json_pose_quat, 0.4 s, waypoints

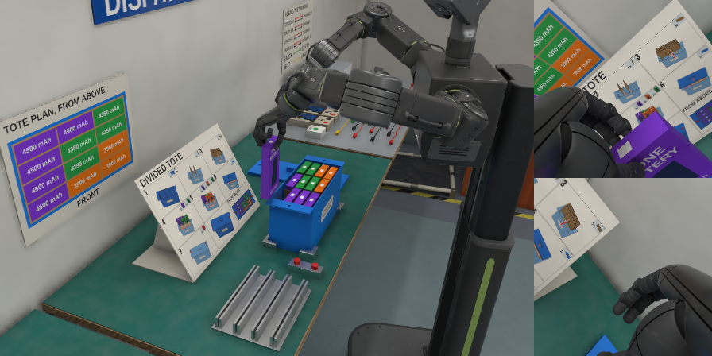R 484 -198 303, 0 0 -100, 100 0 0, 36, tips 13 14 105, 19 63 106, 5 64 105, -8 34 55, -18 32 50. L 498 124 321, 1 0 -100, -98 19 0, 17, tips 13 -25 104, 20 -54 105, 5 -54 105, -8 -34 51, -17 -32 46. Base. Camera 333 1273 839, 13 -87 -47, -99 -16 2
{"right": {"position": [0.484, -0.198, 0.303], "rotation": [0.001, 0.709, 0.705, -0.001], "gripper": 0.036, "thumb": [0.013, 0.014, 0.105], "index": [0.019, 0.063, 0.106], "middle": [0.005, 0.064, 0.105], "ring": [-0.008, 0.034, 0.055], "little": [-0.018, 0.032, 0.050]}, "left": {"position": [0.498, 0.124, 0.321], "rotation": [0.003, -0.636, 0.772, -0.001], "gripper": 0.017, "thumb": [0.013, -0.025, 0.104], "index": [0.020, -0.054, 0.105], "middle": [0.005, -0.054, 0.105], "ring": [-0.008, -0.034, 0.051], "little": [-0.017, -0.032, 0.046]}, "base": [0.000, 0.000, 0.000]}

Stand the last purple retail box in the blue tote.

{"right": {"position": [0.483, -0.198, 0.303], "gripper": 0.037, "thumb": [0.013, 0.015, 0.105], "little": [-0.017, 0.033, 0.049]}, "left": {"position": [0.467, 0.073, 0.312], "rotation": [-0.003, -0.613, 0.790, -0.001], "gripper": 0.002, "thumb": [0.015, -0.043, 0.098], "index": [0.019, -0.044, 0.102], "middle": [0.005, -0.045, 0.102]}}
